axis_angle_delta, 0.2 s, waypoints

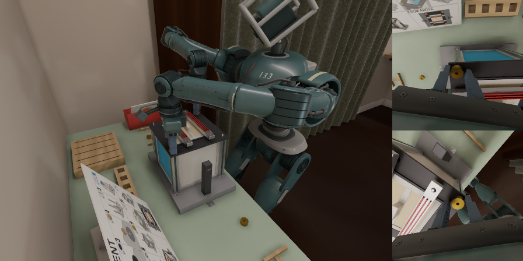R 306 -108 203, 1 -1 -100, -63 -77 0, 33. L 497 81 204, 1 0 -100, -26 -97 0, 33. Base. Camera 697 615 626, -40 -74 -54, -88 47 0

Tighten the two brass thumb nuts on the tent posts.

right position: -0.1 -0.1 -0.1; rotation: -0.01 0.01 1.00 29.5
left position: 0.0 0.1 0.0; rotation: -0.01 0.02 1.00 28.0
base: 0.0 0.0 0.0
